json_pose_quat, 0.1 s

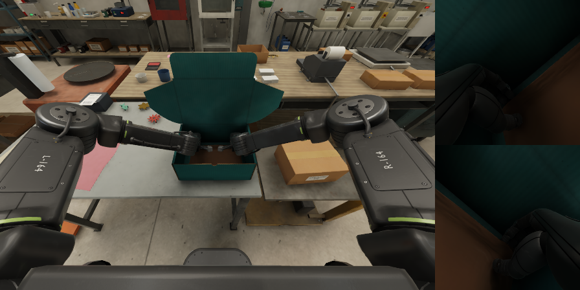R 583 -75 25, 13 0 -99, 99 1 13, 25, tips 13 20 104, 18 58 105, 3 57 105, -11 58 102, -23 60 91. L 581 96 25, 14 1 -99, -99 -1 -14, 24, tips 12 -21 104, 17 -58 105, 3 -59 105, -10 -58 102, -23 -59 92. Base. Head 0 50. Camera 132 0 577, 64 0 -77, 0 -100 0
{"right": {"position": [0.583, -0.075, 0.025], "rotation": [0.048, 0.703, 0.708, 0.046], "gripper": 0.025, "thumb": [0.013, 0.020, 0.104], "index": [0.018, 0.058, 0.105], "middle": [0.003, 0.057, 0.105], "ring": [-0.011, 0.058, 0.102], "little": [-0.023, 0.060, 0.091]}, "left": {"position": [0.581, 0.096, 0.025], "rotation": [0.050, -0.709, 0.702, -0.047], "gripper": 0.024, "thumb": [0.012, -0.021, 0.104], "index": [0.017, -0.058, 0.105], "middle": [0.003, -0.059, 0.105], "ring": [-0.010, -0.058, 0.102], "little": [-0.023, -0.059, 0.092]}, "base": [0.000, 0.000, 0.000], "head": [0.002, 0.873]}

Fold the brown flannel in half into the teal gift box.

{"right": {"position": [0.582, -0.076, 0.035], "thumb": [0.013, 0.021, 0.104], "middle": [0.004, 0.057, 0.105], "ring": [-0.011, 0.058, 0.103], "little": [-0.023, 0.059, 0.092]}, "left": {"position": [0.581, 0.096, 0.035], "thumb": [0.013, -0.021, 0.105], "index": [0.018, -0.058, 0.105], "middle": [0.003, -0.058, 0.105]}}
